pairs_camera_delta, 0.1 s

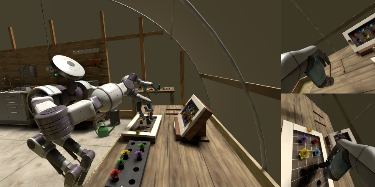R 47 160 916, 23 96 -14, 87 -14 48, 22, tips 22 29 153, 23 87 154, 9 55 85. L 112 11 1288, 40 91 15, -92 38 11, 50, tips 21 -23 154, 33 -93 154, 9 -93 154. Base. Camera 445, -6 -98 -18

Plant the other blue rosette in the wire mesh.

R: position x=+1 y=+14 z=+2 rotation rx=+0.1 ry=-0.1 rz=-0.2 grip=-15 thumb thumb_x=+0 thumb_y=+3 thumb_z=+0 index index_x=+0 index_y=-3 index_z=+0 middle middle_x=+0 middle_y=+0 middle_z=+0 | L: position x=+0 y=+0 z=+0 grip=+1 thumb thumb_x=+0 thumb_y=+0 thumb_z=+0 index index_x=+0 index_y=+0 index_z=+0 middle middle_x=+0 middle_y=-1 middle_z=+0 | base forward=+0 left=+0 turn_left=+0.0
